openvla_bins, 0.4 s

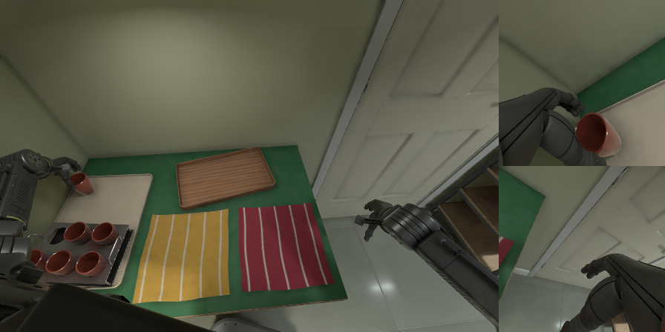R 338 160 620, 0 65 76, 38 -70 60, 81, tips 13 -11 103, 20 89 104, 5 90 105, -9 33 56, -18 33 50. L -596 39 743, 0 64 77, 33 72 -61, 69, tips 13 2 105, 20 -80 105, 6 -80 105, -8 -34 55, -18 -32 50. Base. Head 14 50. Camera 684, 0 -64 -76

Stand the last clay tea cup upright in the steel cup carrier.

128 128 128 128 128 128 255 128 128 128 128 128 128 128 128 128 128 128 128 128 128 128 128 133 135 128 128 128 218 128 128 128 128 128 128 128 128 128 128 128 128 128 128 128 128 128 128 128 128
